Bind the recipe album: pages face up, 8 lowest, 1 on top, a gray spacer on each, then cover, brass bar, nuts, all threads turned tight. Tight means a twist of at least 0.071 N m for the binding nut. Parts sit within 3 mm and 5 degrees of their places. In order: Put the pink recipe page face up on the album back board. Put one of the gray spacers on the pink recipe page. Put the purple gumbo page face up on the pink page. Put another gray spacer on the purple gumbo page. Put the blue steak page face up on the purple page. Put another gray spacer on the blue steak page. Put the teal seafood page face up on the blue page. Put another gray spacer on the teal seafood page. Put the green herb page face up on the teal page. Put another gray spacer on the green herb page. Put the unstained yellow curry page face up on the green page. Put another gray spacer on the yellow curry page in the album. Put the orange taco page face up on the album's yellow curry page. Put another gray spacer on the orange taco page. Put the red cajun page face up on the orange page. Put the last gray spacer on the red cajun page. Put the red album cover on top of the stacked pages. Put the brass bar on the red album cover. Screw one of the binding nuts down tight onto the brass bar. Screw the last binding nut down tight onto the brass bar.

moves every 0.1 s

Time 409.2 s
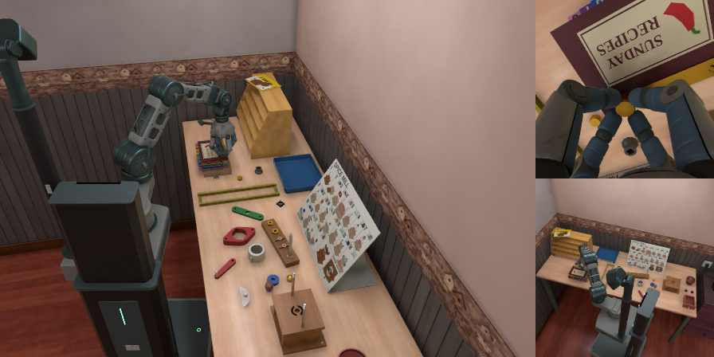C538 R455772651500600500589500547019t500481656i519500656m500519657r482500657e413675601

R500500501500552500500
R500500501501552500500
R500500500501553500500
R500499500500553500500
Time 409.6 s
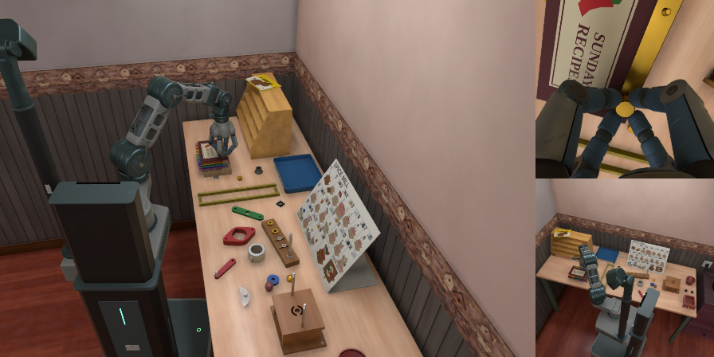C538 R455772650500600500596500472019t500481656i519500656m500519657r482500657e412677601

R500499501500552500500
R500500501500552499500
R500500500500552499500
R500500500501552500500
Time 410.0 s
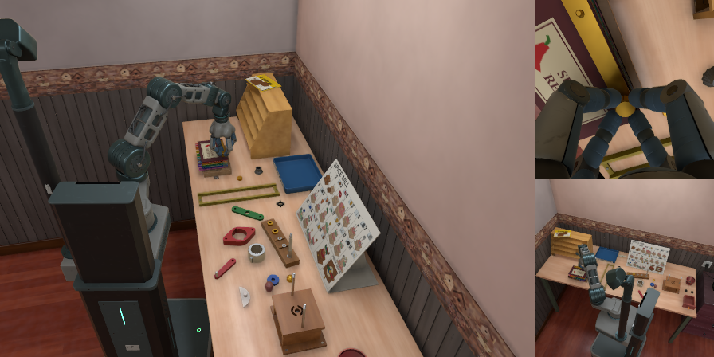C538 R455772651500600499550500413019t500481656i519500656m500519657r482500657e411678601

R500499500501552500500
R500499500500551500500t500503499i494499498m500493497r507499497
R500500500500542500500t500501500i498500499m500498499r502500499
R500500500500530500500t500499500i501500500m500501500r499500500
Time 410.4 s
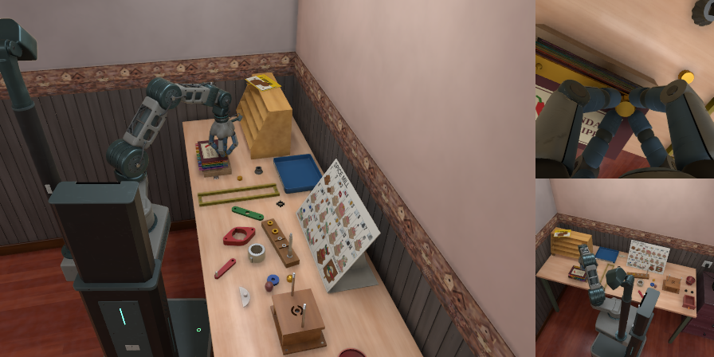C538 R455772651500600500486500401020t500481657i520500657m500520657r481500657e410678601

R500500500500517500500t500497500i503500500m500503500r497500500
Rt500495500i505500500m500505500r495500500
Rt500493500i507500500m500507500r492500500
Ri505500500
